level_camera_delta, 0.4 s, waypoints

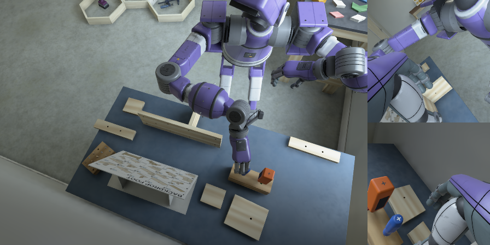R 151 913 252, 0 100 -2, 9 -2 -100, 70, tips 15 5 125, 21 89 125, 4 89 125, -12 90 122. L 308 743 483, -10 99 3, 88 10 -46, 44, tips 15 -17 125, 21 -76 126, 4 -76 125, -13 -77 122. Base. Camera 1194, -7 91 41, 100 8 0

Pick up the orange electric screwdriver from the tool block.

R617524449500556499499t500500500i500500500m500500500r500500500 L500500500500500500499t500500500i500500500m500500500r500500500 B500500500
